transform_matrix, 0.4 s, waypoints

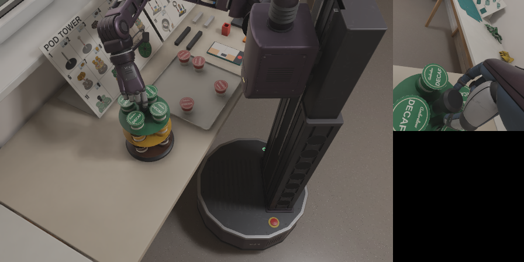R 417 88 228, -1 -1 -100, -38 92 0, 23, tips 9 14 104, 17 62 105, 6 38 55, -9 34 49, -18 34 44. Base. Camera 261 708 999, 0 -55 -83, -100 0 0
matrix: -0.923 -0.385 -0.010 0.417 -0.385 0.923 -0.008 0.088 0.012 -0.004 -1.000 0.228; gripper: 0.023; thumb: 0.009 0.014 0.104; index: 0.017 0.062 0.105; middle: 0.006 0.038 0.055; ring: -0.009 0.034 0.049; little: -0.018 0.034 0.044
base: 0.000 0.000 0.000

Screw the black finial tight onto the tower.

matrix: -0.923 -0.385 -0.010 0.417 -0.384 0.923 -0.008 0.088 0.012 -0.003 -1.000 0.228; gripper: 0.005; thumb: 0.002 0.029 0.104; index: 0.024 0.047 0.103; middle: 0.006 0.038 0.057; ring: -0.009 0.034 0.050; little: -0.017 0.034 0.045
